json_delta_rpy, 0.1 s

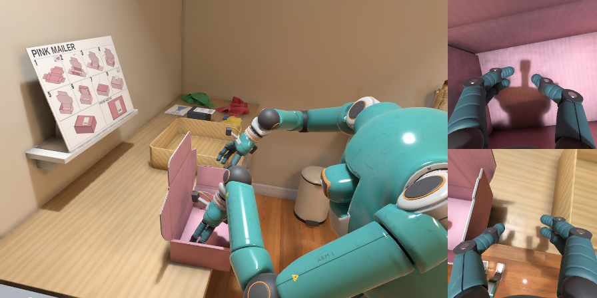R 485 -233 121, 59 5 -81, 21 -97 10, 59, tips 0 -38 145, 12 38 147, -12 38 147. L 493 35 21, 38 0 -92, -17 -98 -8, 32, tips 0 24 144, 12 -21 145, -12 -29 145. Base. Camera 348 684 635, 13 -89 -44, -98 -18 7

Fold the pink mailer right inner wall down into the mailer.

{"right": {"position": {"x": 4.1, "y": 12.8, "z": 4.9}, "rotation": {"roll": 0.8, "pitch": 1.5, "yaw": -1.9}}, "left": {"grip": 0.14}}
